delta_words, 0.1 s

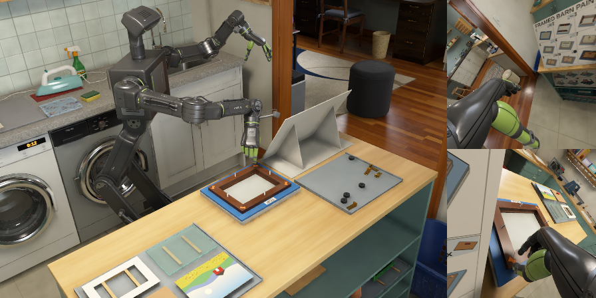R 77 986 1592, 0 100 0, -15 0 -99, 8, tips 15 30 125, 16 63 125, 6 43 74, -10 40 66, -21 39 60. L 129 731 2129, 0 100 0, -98 0 20, 96, tips 15 12 123, 21 -106 124, 4 -106 125, -13 -107 122, -28 -104 102. Base. Camera 1061, -3 50 86, 100 6 0

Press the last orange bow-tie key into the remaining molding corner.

R right 2 down 2 away 15 close 1t500500500i500500500m500500500r500500500l500500500 L right 0 B500500500
